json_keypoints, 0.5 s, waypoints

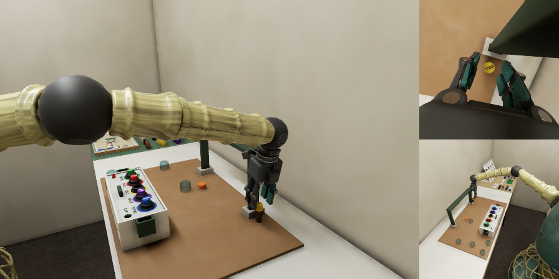R 928 -454 97, 2 24 -97, 100 -7 1, 47. Base. Camera 435 -1068 538, 45 84 -30, 87 -48 -5
{"arm": {"points": [925.4, -483.0, 213.6, 895.0, -451.6, 97.0, 961.4, -456.1, 97.4]}, "base": [0.0, 0.0, 0.000]}

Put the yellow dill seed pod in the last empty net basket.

{"arm": {"points": [925.7, -483.1, 198.0, 895.6, -451.7, 81.3, 961.9, -456.2, 81.9]}}
